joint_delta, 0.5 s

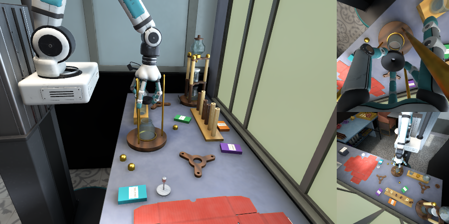R joints -4 7 140 -3 38 11, 376 16 215, -9 -3 -100, 99 -9 -8, 53, tips 0 -33 146, 97 -31 142, 20 28 146, -21 29 146, -89 -29 145. Torso joints 732. Base. Camera 298 -767 531, 20 88 -43, 98 -20 4

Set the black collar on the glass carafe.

R500627498490371511485t500511496i500500500m495493497r505492497l499500500 B500500500
